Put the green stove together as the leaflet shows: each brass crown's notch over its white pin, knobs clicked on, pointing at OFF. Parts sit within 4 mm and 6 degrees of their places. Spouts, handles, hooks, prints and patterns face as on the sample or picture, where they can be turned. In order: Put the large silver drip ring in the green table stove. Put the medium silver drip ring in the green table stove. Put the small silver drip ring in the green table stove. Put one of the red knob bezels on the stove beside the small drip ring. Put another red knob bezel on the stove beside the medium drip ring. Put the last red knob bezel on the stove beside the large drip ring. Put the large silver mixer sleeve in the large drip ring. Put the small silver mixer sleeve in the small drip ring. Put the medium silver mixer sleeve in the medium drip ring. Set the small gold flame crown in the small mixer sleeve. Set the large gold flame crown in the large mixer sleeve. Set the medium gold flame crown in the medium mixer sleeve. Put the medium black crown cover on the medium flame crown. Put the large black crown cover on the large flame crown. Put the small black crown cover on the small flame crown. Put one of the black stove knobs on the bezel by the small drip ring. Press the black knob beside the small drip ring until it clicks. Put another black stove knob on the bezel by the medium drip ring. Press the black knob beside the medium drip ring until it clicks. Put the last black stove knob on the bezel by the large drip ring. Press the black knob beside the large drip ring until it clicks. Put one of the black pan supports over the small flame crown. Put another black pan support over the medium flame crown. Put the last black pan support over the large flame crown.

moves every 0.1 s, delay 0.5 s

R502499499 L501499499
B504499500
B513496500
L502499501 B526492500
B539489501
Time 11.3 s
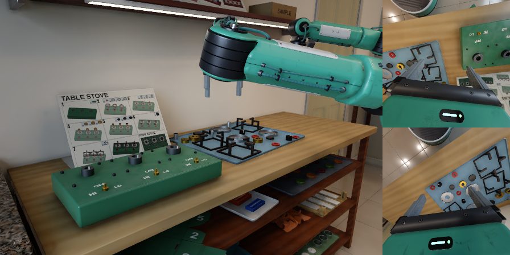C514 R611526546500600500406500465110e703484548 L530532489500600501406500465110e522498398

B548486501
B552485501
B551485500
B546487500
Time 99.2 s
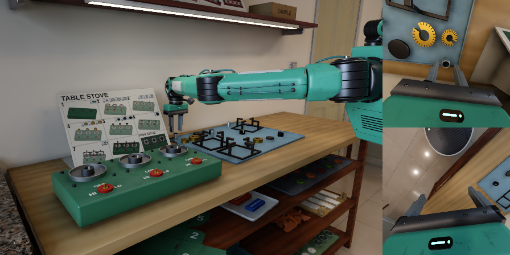C514 R696525557500600499400500492110e784488578 L485586569500600500423500436038e520525481

hold
L501498500500500500462
hold
hold
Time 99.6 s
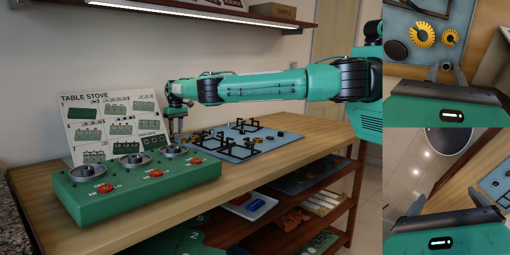C514 R696525557500600499400500492110e784488578 L485589569500600500423501436038e520526482

L501499499
hold
hold
L501491499
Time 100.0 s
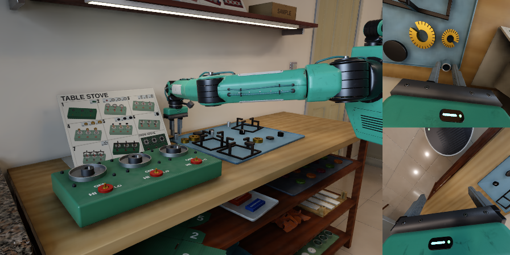C514 R696525557500600499400500492110e784488578 L485589569500600500423501436022e520527482

L501481499
L501466498
L501456494
L501455481e494482484
L502461467e492484467
L502470454
L503478447
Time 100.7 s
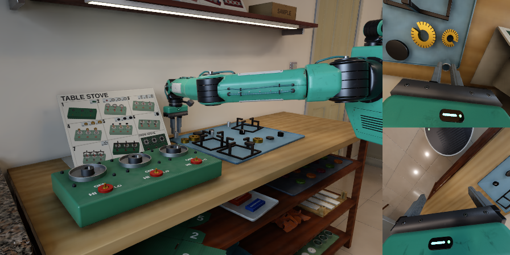C514 R696525557500600499400500492110e784488578 L485586569500600500423501436022e520526482

L503485444
L503489443
L503492443
L504494443
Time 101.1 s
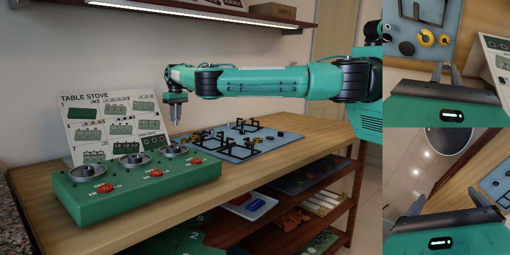C514 R696526557500600499400500492110e784488578 L485569562500600501423500436022e518519473

L504494443
L503494443
L503494442
L503495442
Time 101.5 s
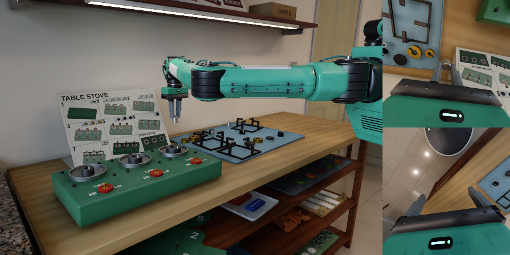C514 R696525557500600499400500492110e784488578 L485562540500600501423500436022e516518451

L503498443
L503501444e519499456
L503507447e520501459
L503512454
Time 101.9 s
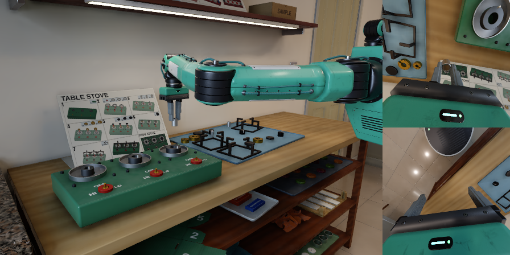C514 R696525557500600499400500492110e784488578 L486560516500600501423500436022e519517428

L502516468
L502516483
L501509495
hold
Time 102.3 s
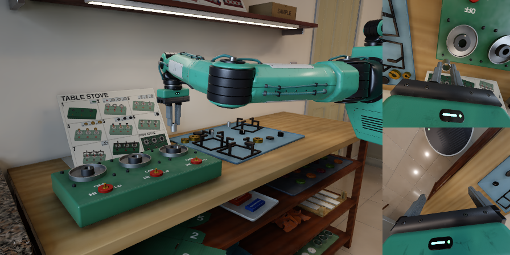C514 R696525557500600499400500492110e784488578 L487560492500600500423500436022e526515408

hold
hold
L502498499
hold
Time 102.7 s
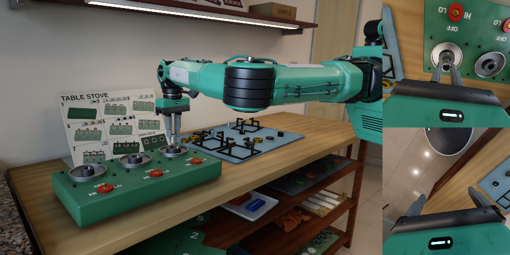C514 R696525556500600499400500492110e784488578 L487566478500600501423500436022e533515397

L501500499
L502503500
L502504500
hold
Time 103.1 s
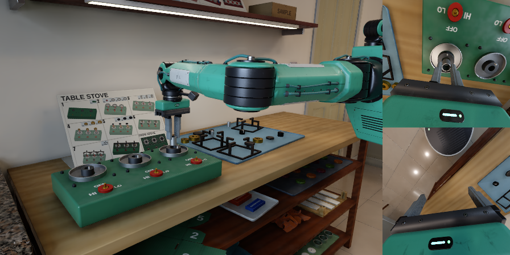C514 R696525557500600499400500492110e784488578 L487567478500600500423500436022e533515396

L501501499
L501503499
L501504499
hold
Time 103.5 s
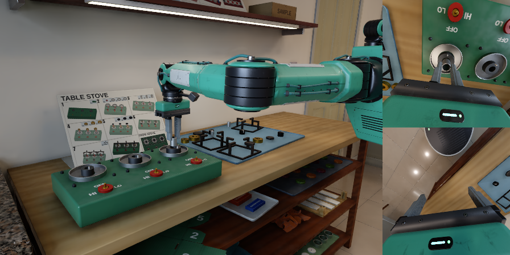C514 R696525557500600499400500492110e784488578 L487568478500600500423500436022e533515396

hold
hold
L502502500
L502505500
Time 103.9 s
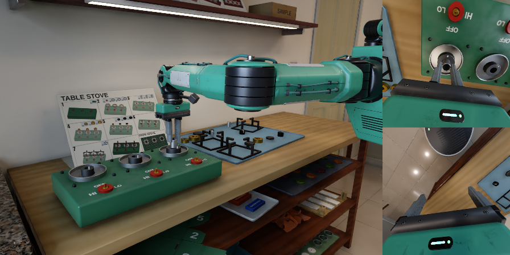C514 R696525557500600499400500492110e784488578 L487570478500600500423500436022e533515396

L501506499
L501505499
L501505499
L501504500500500500516
hold
